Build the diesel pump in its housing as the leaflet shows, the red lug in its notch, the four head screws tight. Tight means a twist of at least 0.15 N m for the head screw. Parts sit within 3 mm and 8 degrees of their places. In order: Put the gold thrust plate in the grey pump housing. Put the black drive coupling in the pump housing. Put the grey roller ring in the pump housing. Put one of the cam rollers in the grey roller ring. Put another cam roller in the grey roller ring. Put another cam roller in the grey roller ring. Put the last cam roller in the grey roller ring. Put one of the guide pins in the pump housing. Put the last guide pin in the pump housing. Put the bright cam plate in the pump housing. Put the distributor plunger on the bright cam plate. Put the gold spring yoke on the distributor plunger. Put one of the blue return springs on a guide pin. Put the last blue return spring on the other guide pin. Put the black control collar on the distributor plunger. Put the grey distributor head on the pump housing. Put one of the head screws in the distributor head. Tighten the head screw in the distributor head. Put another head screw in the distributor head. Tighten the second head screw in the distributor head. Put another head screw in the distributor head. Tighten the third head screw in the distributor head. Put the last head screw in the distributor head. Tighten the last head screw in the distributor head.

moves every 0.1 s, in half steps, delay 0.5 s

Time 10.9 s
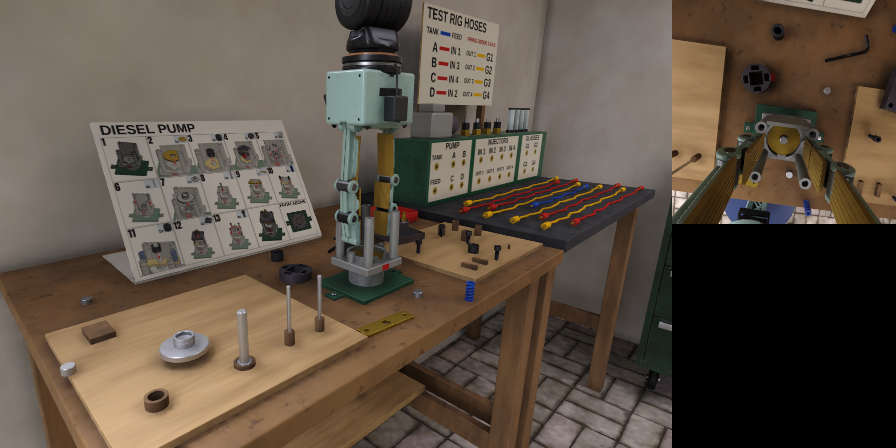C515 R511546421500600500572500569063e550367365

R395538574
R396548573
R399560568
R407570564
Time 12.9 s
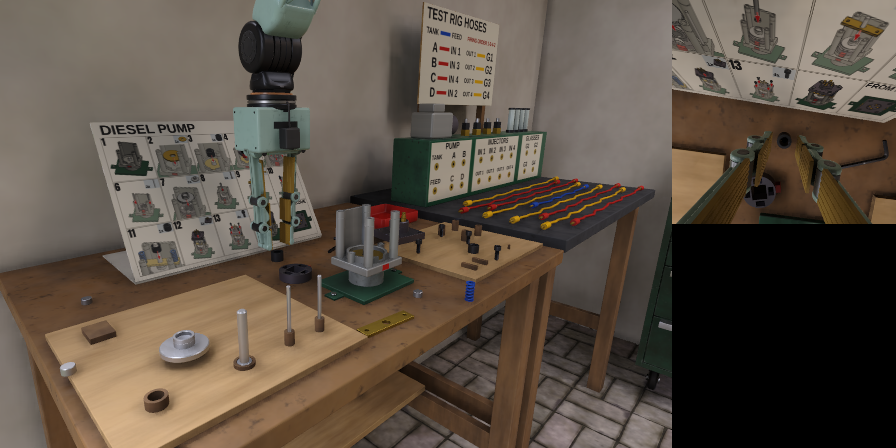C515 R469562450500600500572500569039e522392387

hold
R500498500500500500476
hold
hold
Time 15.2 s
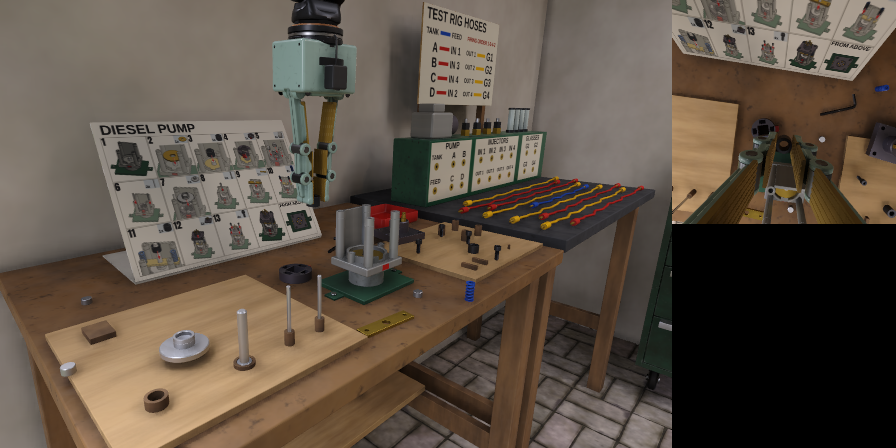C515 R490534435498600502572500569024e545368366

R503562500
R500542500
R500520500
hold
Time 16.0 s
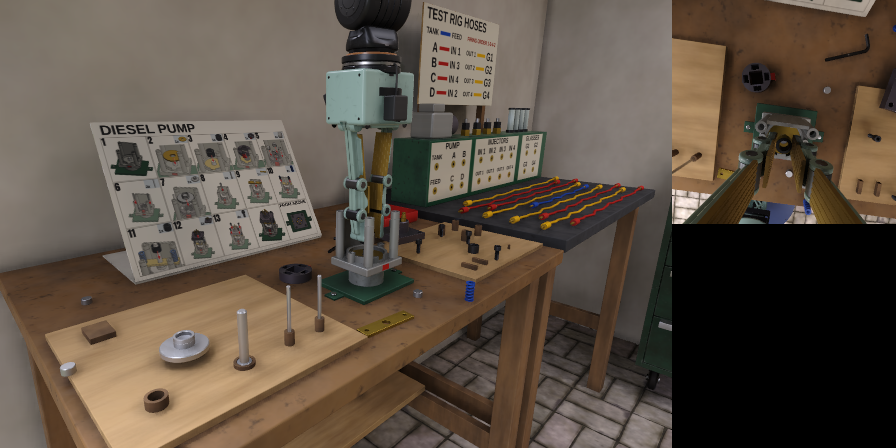C515 R511548421500600500572500569024e550367366

hold
R501506498
R501508498
R500510500
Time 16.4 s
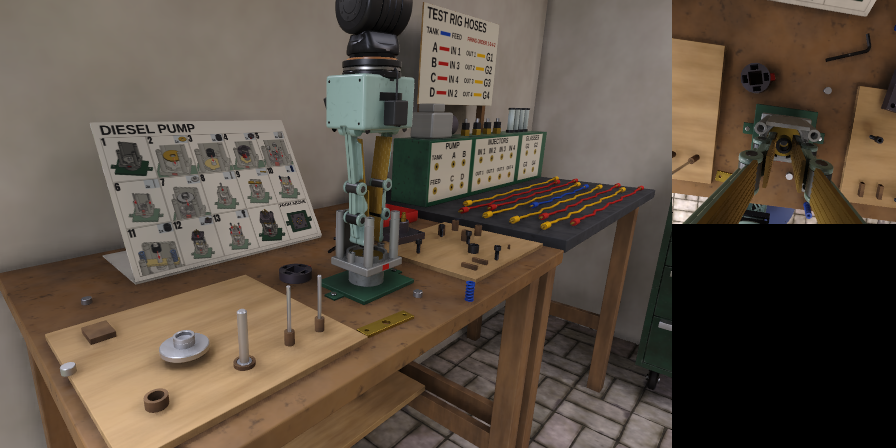C515 R511549421500600500572500569024e550367366

R500508500
R500508500
R500508500
R500506500
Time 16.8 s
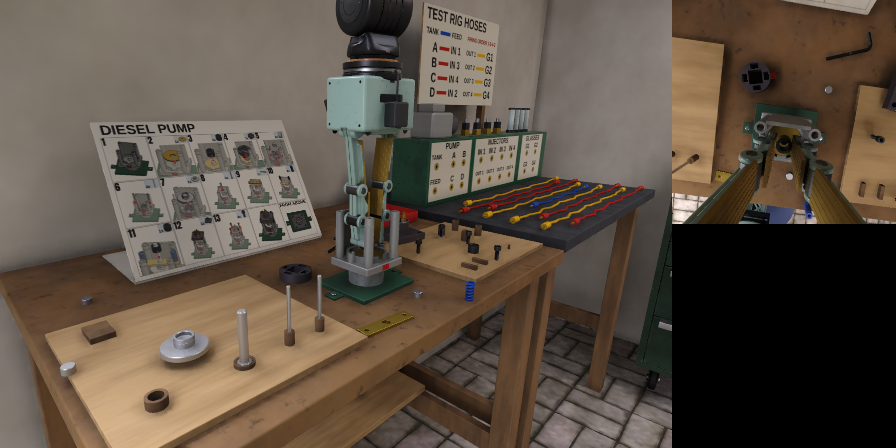C515 R511550420500600500572500569024e549367367

hold
hold
hold
R500500500500500500514
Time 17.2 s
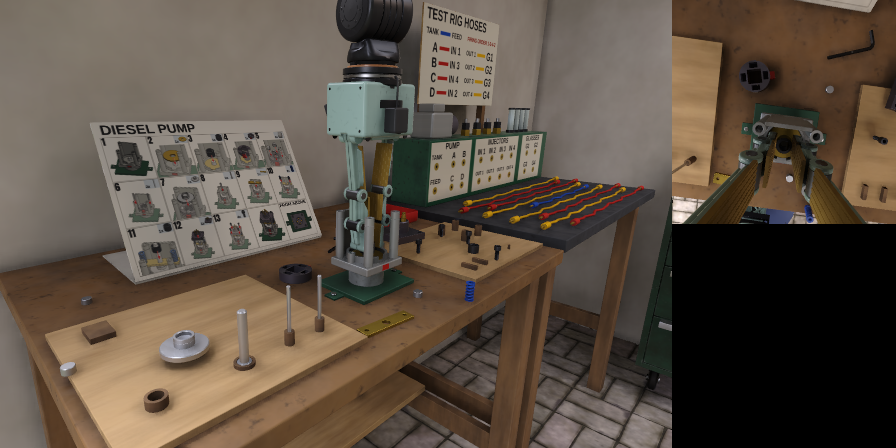C515 R511552420500600500572500569024e549368368

R500500500500500500505
hold
hold
R500500500
hold
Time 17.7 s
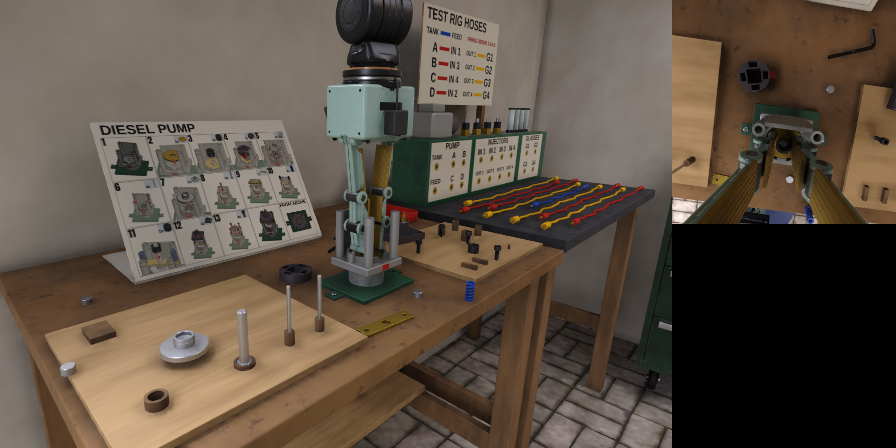C515 R511552420500600500572500569024e548369368

R500488500
R500470500
R500444500
R500418500
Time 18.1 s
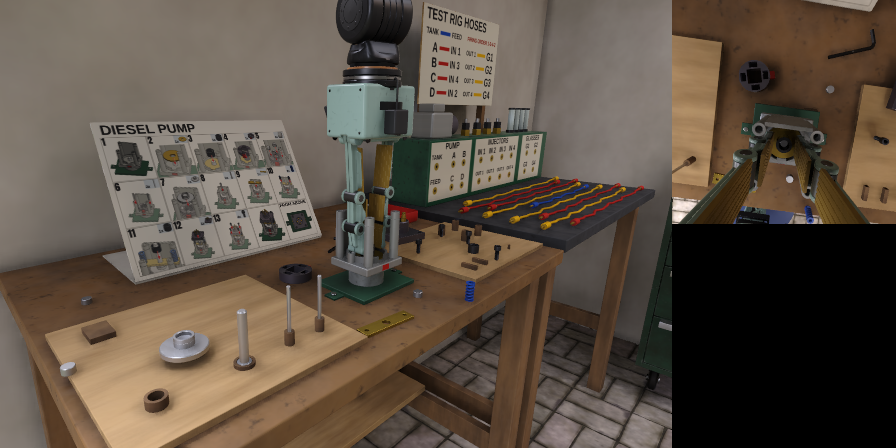C515 R511552420500600500572500569029e548369368

R497408500498492499540
R490414503498480499540
R476440505498460499540
R463466508498434499531
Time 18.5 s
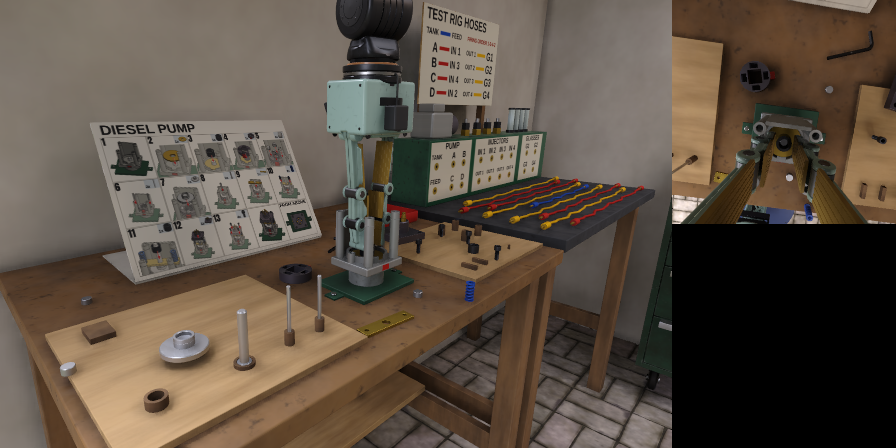C515 R511550420500600500572500569029e550367366

R453488511498416499500
R450496511498410499500
R450498511500410500500
R449498510499410502500
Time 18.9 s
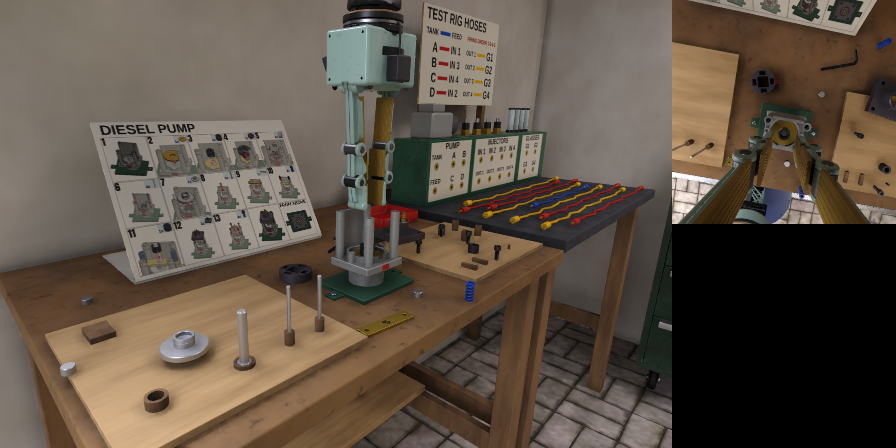C515 R510532421500600501568500574042e557360355

R450500511500412503500
R452500512500412503500
R451502509500412503500
R450504511500412503500
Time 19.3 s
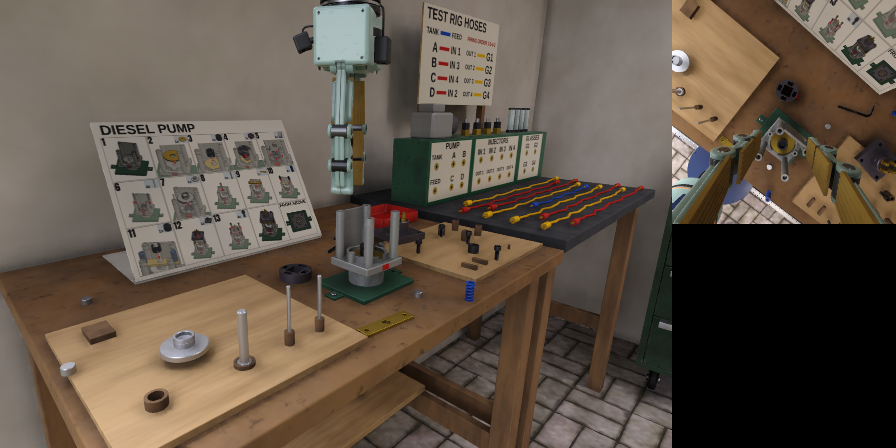C515 R501527423501600500518500598073e554361355

R456518510500430503500
R464542509502462501500
R475570504502486501500
R489584502
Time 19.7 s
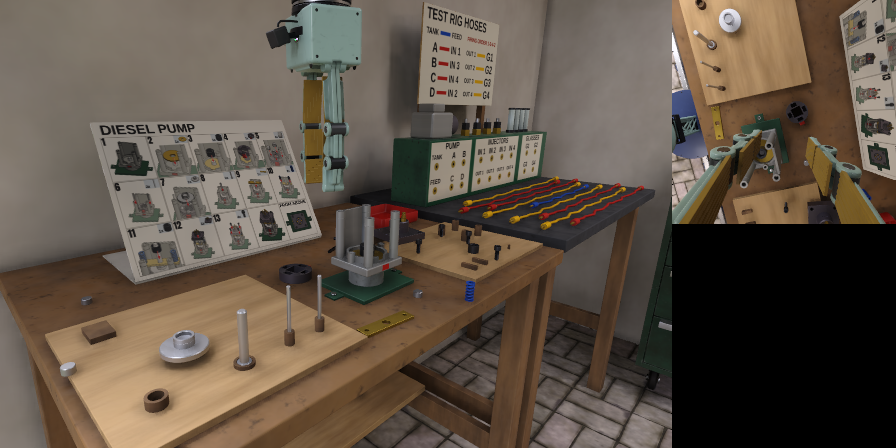C515 R491526425501600500453500588073e548364357

R499590502500500503500
R503590500
R503576500
R500554500
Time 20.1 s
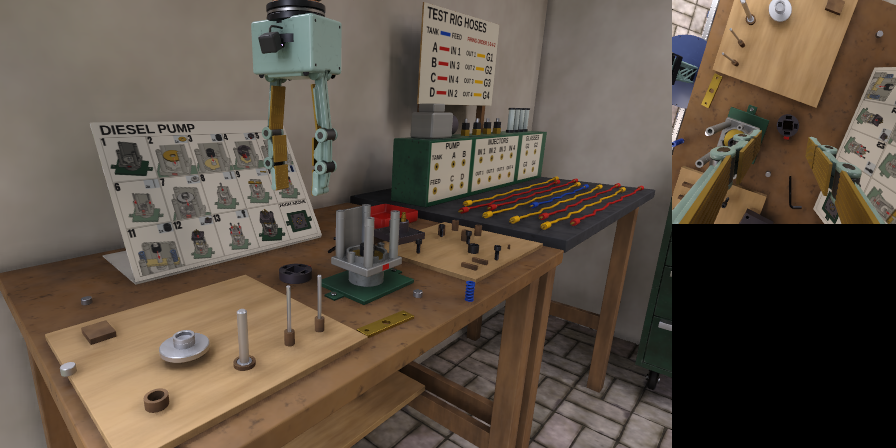C515 R482531427501600500416501555073e541368362

R500532500
hold
hold
hold
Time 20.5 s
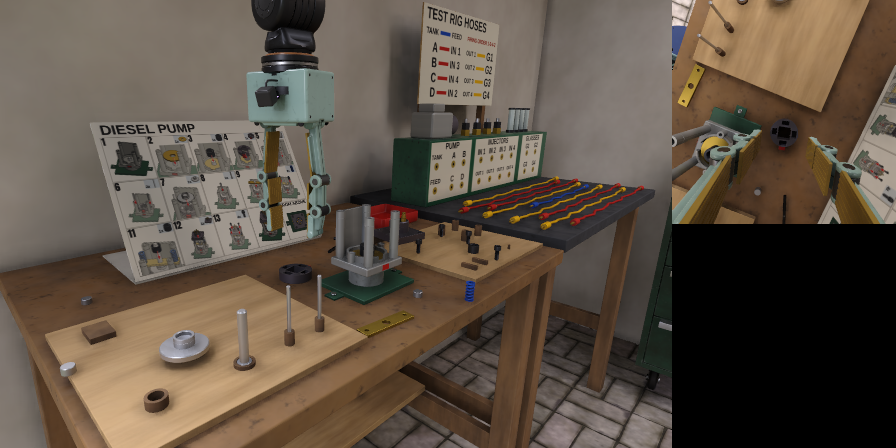C515 R480550427501600499415501553073e532376371

hold
R500514500
R500526500
R500532500
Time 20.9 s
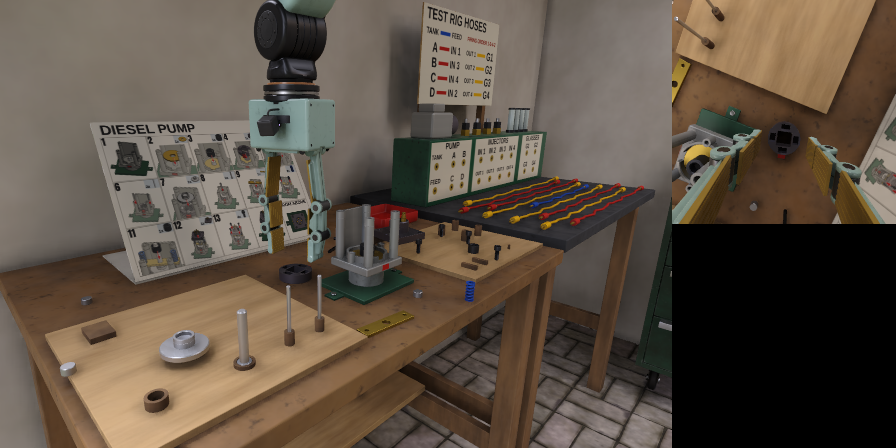C515 R480558427500600500415500553073e529380374

R500528500
R500524500
R500518500
hold
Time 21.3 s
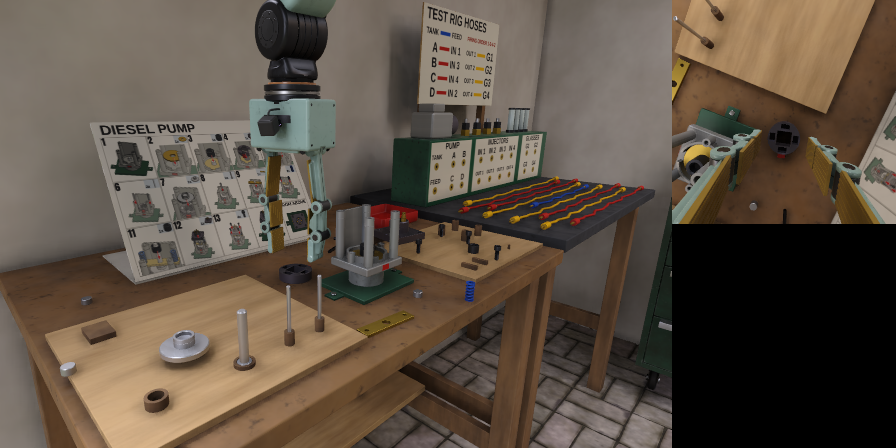C515 R480558427500600500415500553073e529380375

R500502500
R501500498500502500476
hold
hold
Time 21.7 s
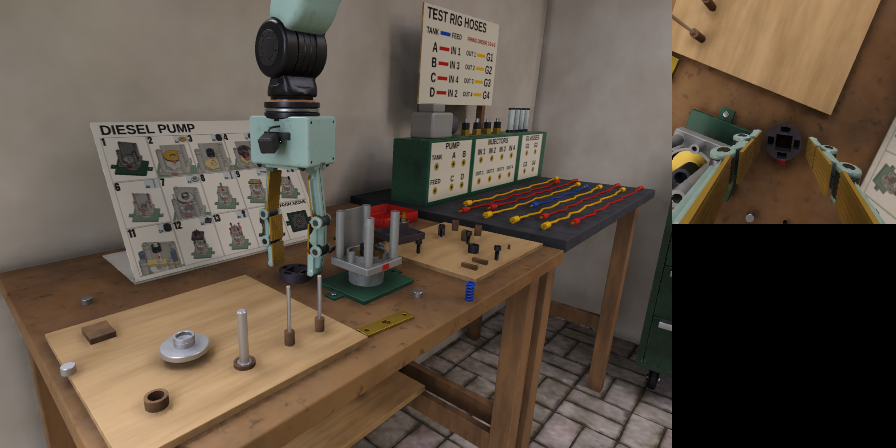C515 R480564427500600500415500553073e526383378

hold
hold
hold
hold
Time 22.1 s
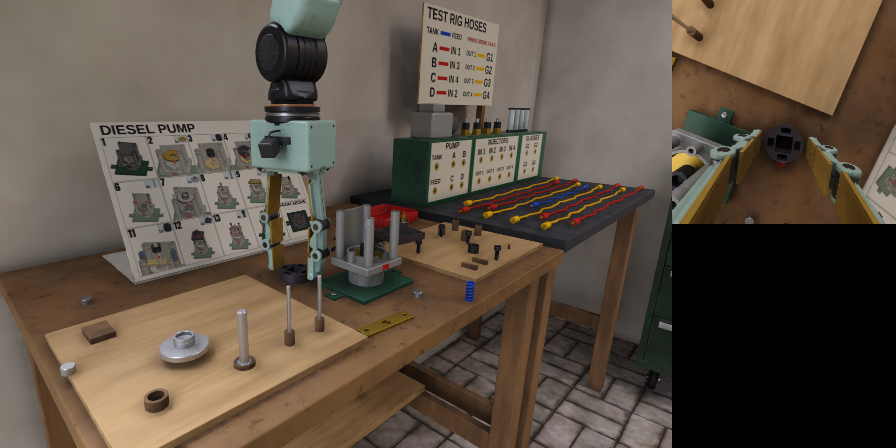C515 R480566427500600500416500554073e525384378

hold
R500480500
R500458500
R500428500
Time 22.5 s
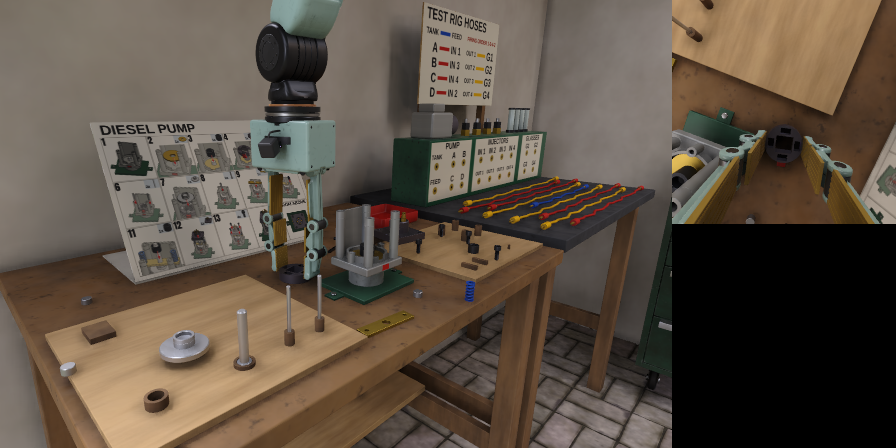C515 R480566427500600500416500554058e525384378

R502408501500502500500
R511386498500516500500
R520380497500534500500
R532396493498558499500
R541422490497576498500
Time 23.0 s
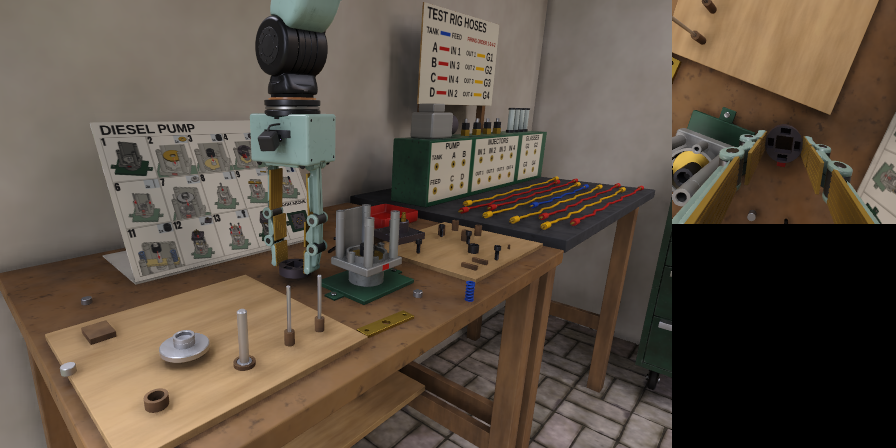C515 R480563427500600500416500554057e527382376

R547452489497586498500
R548470488498588499500
R549482491498588499500
R550490489498586499500
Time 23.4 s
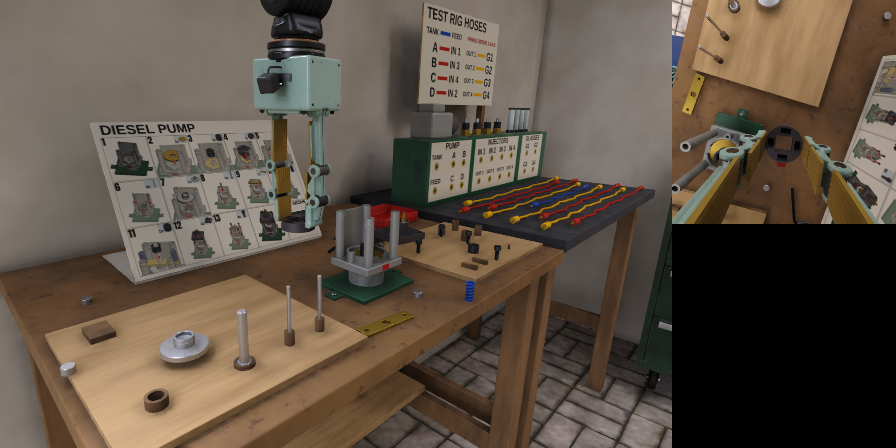C515 R482539427499600501423498564057e539370365

R549498491498586499500
R547504489500586497500
R547510489500584497500
R545516488500578497500
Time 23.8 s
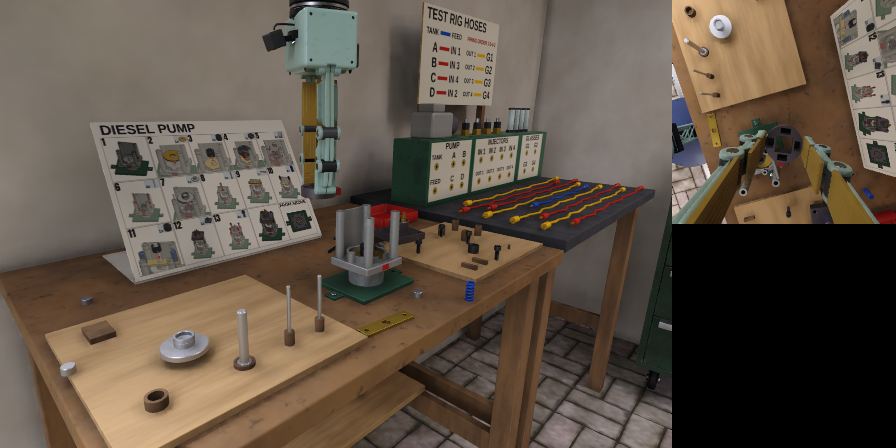C515 R492527425499600501474499597057e549363357

R540532492498554499500
R530550492498526499500
R517566497
R506568499501502498500
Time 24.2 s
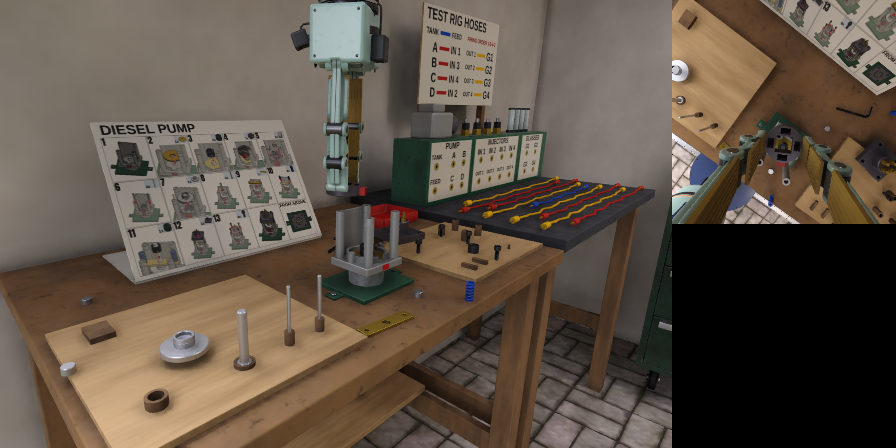C515 R502526422499600501538500593057e555361354

R500558500
R500538500
R500516500
hold
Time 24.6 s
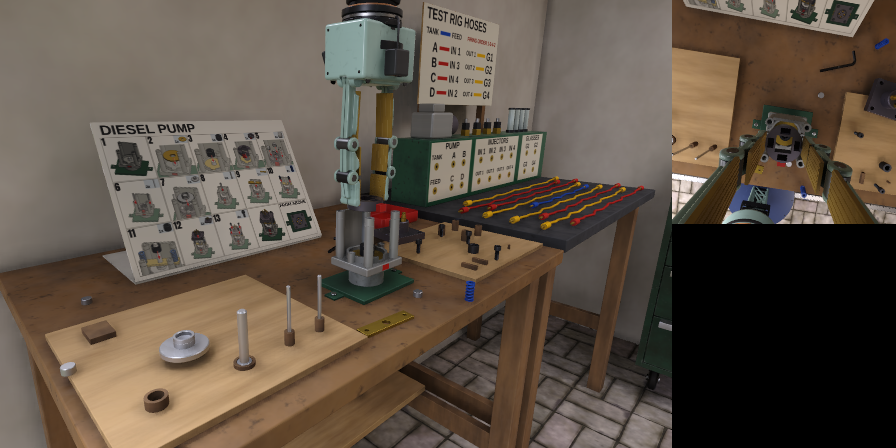C515 R510533420499600500572501570057e557361356

hold
hold
R500500500
R500502500
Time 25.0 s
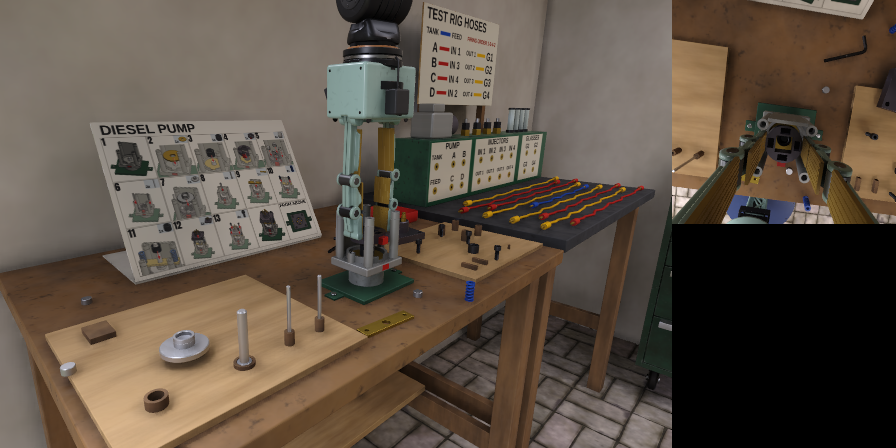C515 R511546420500600500572500569057e551366364

R499506502
R499508502
R500508500
R500508500
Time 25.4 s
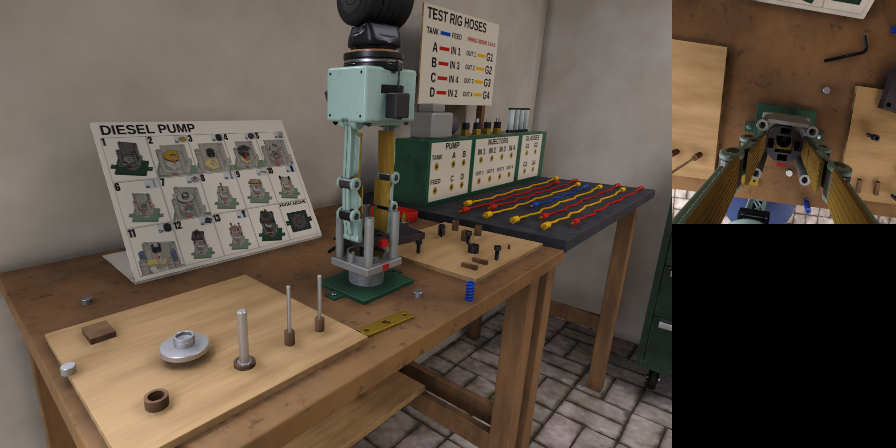C515 R511546420500600500572500569057e551366364

R500508500
R500508500
R501508498
R500508500
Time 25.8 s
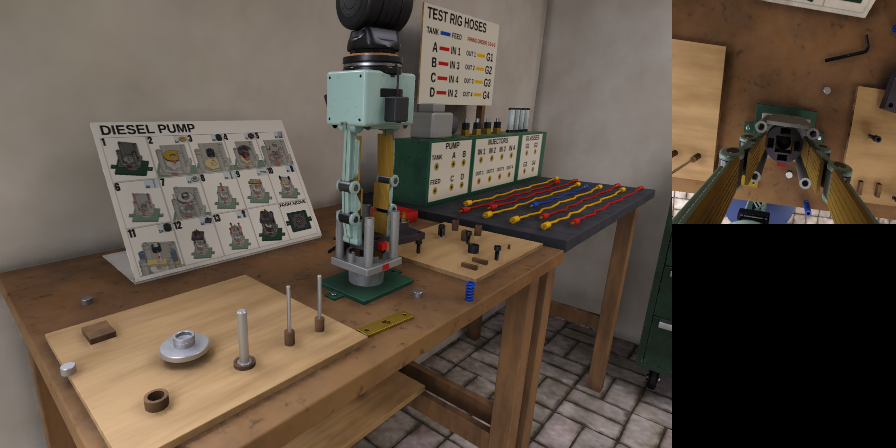C515 R511548421500600500572500569057e550366365

R500508500
hold
hold
hold
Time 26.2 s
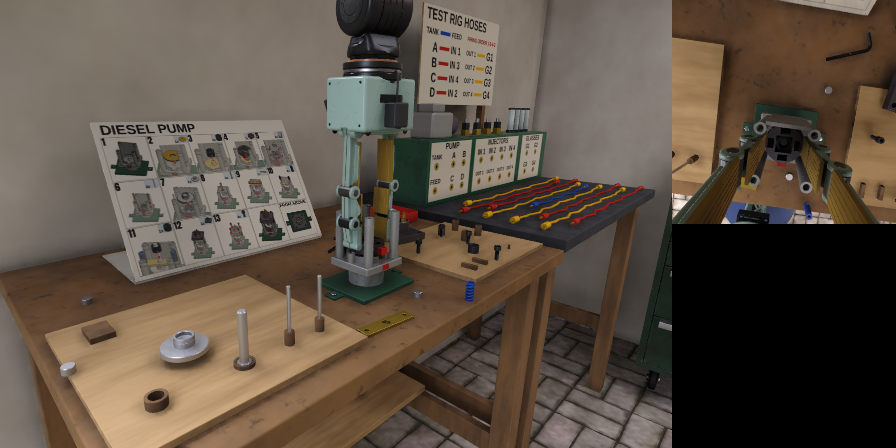C515 R511550421500600500572500569057e549367367

hold
R500500500500500500515
R500500500500500500505
hold
hold
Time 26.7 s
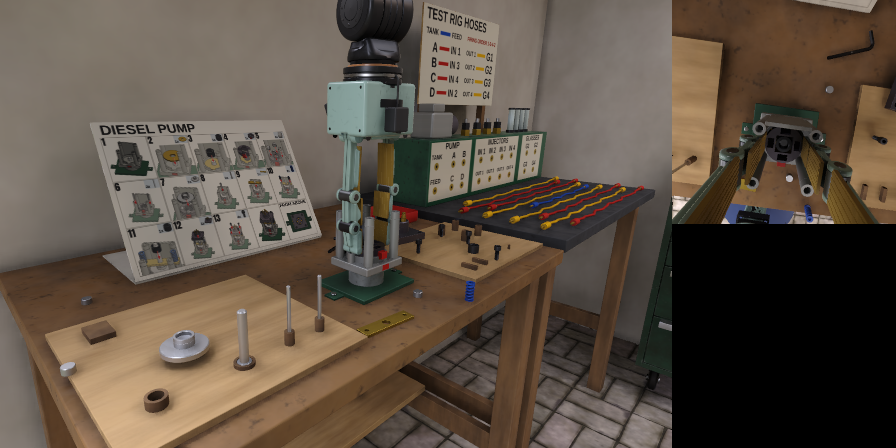C515 R511551420500600500572500569057e549368368

R500490500
R500472500
R500446500
R500422500
R491412499498504499466
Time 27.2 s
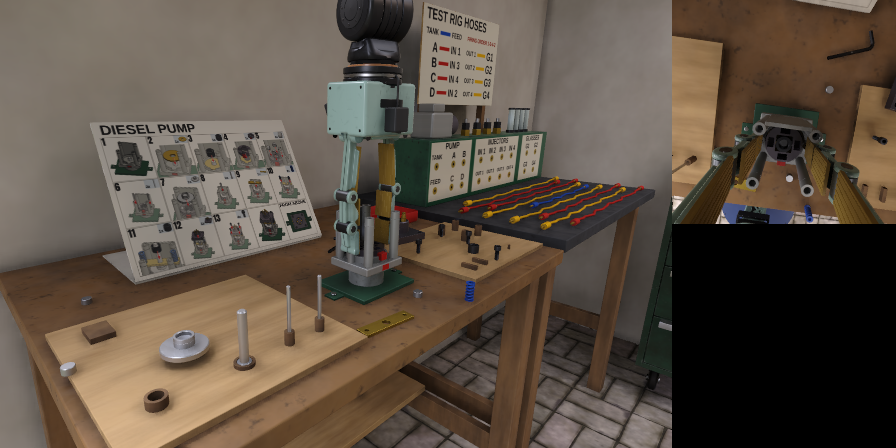C515 R511551420500600500572500569071e549368368

R474420496498512499500
R441448490498526499500
R403480484498544499500
R376506480498556499500
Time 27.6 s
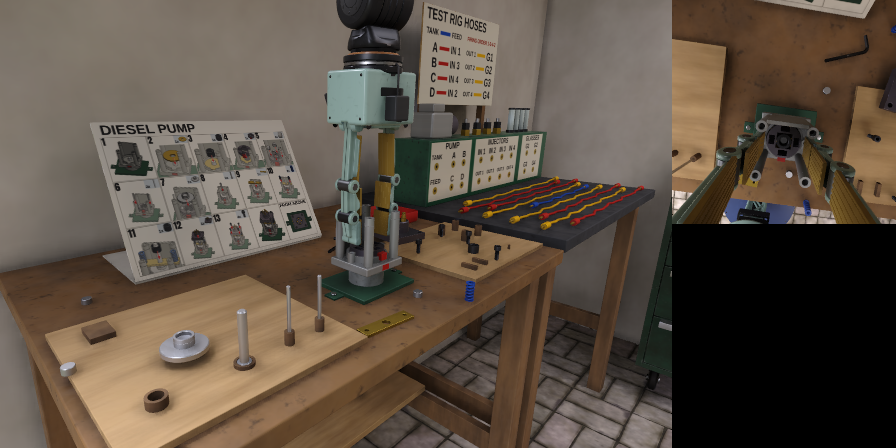C515 R511546421500600501572500569063e552365363

R368516479499560502500
R369518477500560503500
R369520477499560504500
R366524477499558504500
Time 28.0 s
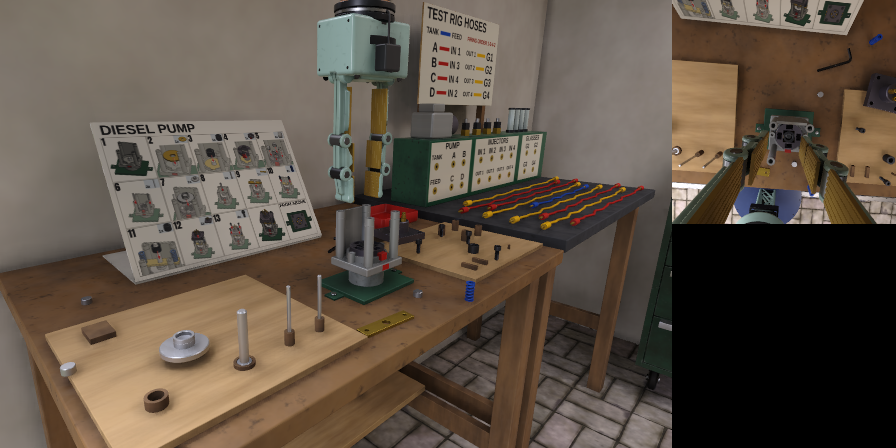C515 R505529419500600501579500562044e556360354

R370526478499558504500
R369530477498558506500
R370534478500558507500
R370536478501558506500
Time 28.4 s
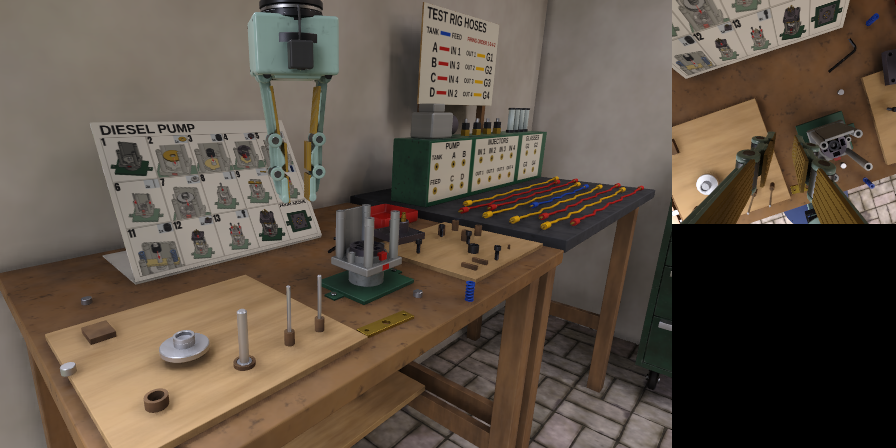C515 R479531415502600501597498523029e540366355

R372540476501558506500
R376548477501556506500
R379554480501552506500
R392562482501538506500
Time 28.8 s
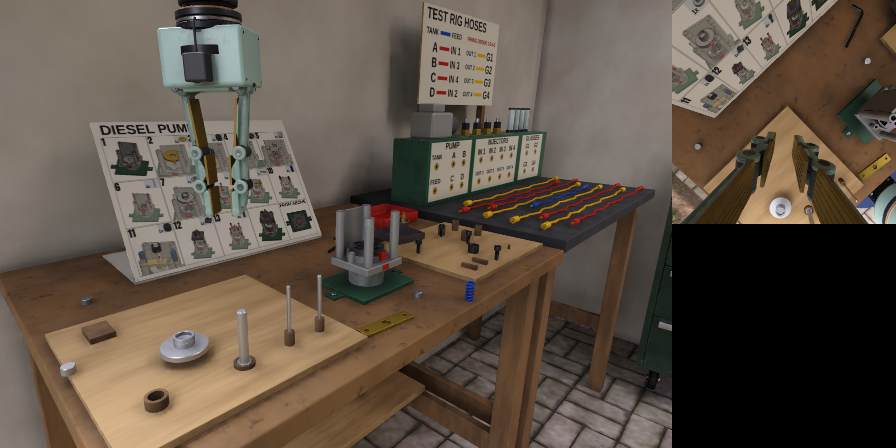C515 R451536411502600500598498480029e522375357

R413564484501518506500
R443560491
R469548495500500507500
R488530499
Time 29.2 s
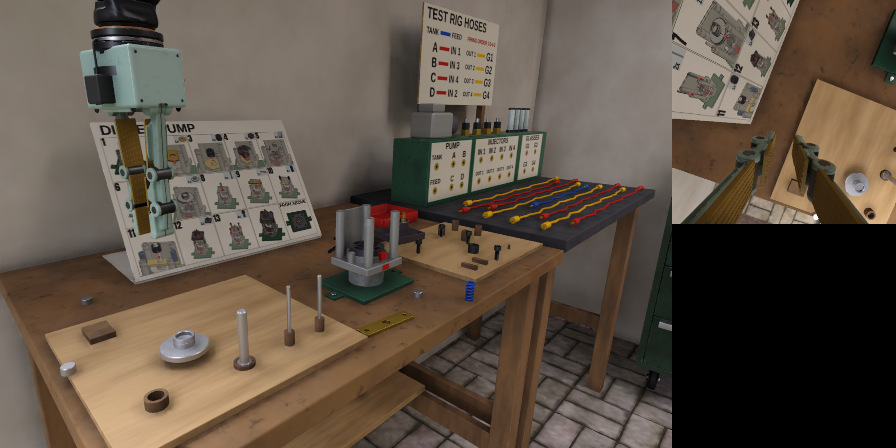C515 R425543406502600500581498441029e503387358

R497514500
hold
hold
hold
